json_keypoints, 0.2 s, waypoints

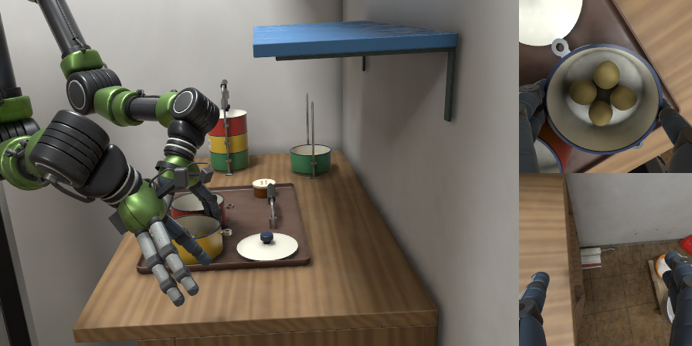R 390 -537 120, 53 -30 -79, -22 -95 21, 126, tips 0 -75 146, 12 74 147, -12 74 147. L 390 -245 54, 9 -11 -99, -78 -63 0, 113, tips 0 64 146, 12 -67 147, -12 -67 147. Base. Camera 393 -1177 467, 14 94 -31, 98 -17 -5
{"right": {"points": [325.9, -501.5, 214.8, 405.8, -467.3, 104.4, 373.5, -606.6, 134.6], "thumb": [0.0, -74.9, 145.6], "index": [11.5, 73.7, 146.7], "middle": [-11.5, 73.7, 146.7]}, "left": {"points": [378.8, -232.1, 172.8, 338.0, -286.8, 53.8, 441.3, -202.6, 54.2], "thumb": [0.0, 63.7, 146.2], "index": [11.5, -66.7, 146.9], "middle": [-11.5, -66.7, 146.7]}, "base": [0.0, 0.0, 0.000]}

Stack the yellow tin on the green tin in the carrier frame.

{"right": {"points": [326.1, -502.4, 215.3, 405.1, -467.1, 104.6, 374.3, -606.7, 134.5], "index": [11.5, 73.6, 146.8], "middle": [-11.5, 73.6, 146.8]}, "left": {"points": [379.0, -232.4, 189.6, 343.9, -282.5, 70.6, 435.5, -207.7, 70.8], "thumb": [0.0, 14.6, 143.0], "index": [11.5, -23.7, 147.9], "middle": [-11.5, -23.3, 147.7]}, "base": [-0.2, -0.5, 0.000]}
